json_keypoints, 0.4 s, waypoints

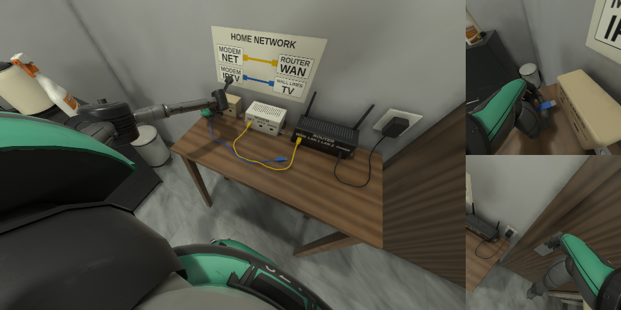R 458 -381 518, 0 0 -100, 100 0 0, 96, tips 15 -12 123, 21 106 124, 4 106 125, -13 107 122, -28 104 102. L 610 430 28, 45 1 -89, 1 -100 -1, 5, tips 18 -32 107, 18 -59 109, 6 -45 62, -10 -43 56, -22 -42 51. Base. Head 29 48. Camera 108 38 520, 51 32 -80, 48 -88 -4
{"right": {"points": [457.6, -381.8, 637.7, 399.7, -381.4, 517.7, 515.7, -381.2, 517.7], "thumb": [14.9, -12.0, 123.1], "index": [21.1, 105.6, 124.2], "middle": [3.9, 106.3, 125.3], "ring": [-12.5, 106.7, 121.6], "little": [-28.2, 104.4, 102.2]}, "left": {"points": [555.3, 429.0, 135.4, 609.6, 418.1, 28.2, 609.4, 442.7, 28.4], "thumb": [18.3, -32.2, 106.8], "index": [18.1, -58.7, 109.0], "middle": [6.0, -44.9, 62.4], "ring": [-10.0, -43.1, 55.8], "little": [-21.9, -41.8, 51.2]}, "base": [0.0, 0.0, 0.000], "head": [0.501, 0.846]}

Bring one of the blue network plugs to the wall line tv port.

{"right": {"points": [457.6, -382.0, 637.6, 399.6, -381.6, 517.6, 515.6, -381.3, 517.6]}, "left": {"points": [561.5, 428.8, 135.6, 616.6, 420.6, 28.8, 616.5, 440.6, 29.1], "thumb": [18.0, -36.4, 104.1], "index": [19.2, -52.1, 104.9], "middle": [6.0, -44.9, 62.3], "ring": [-10.2, -43.4, 55.5], "little": [-21.3, -41.2, 51.3]}}
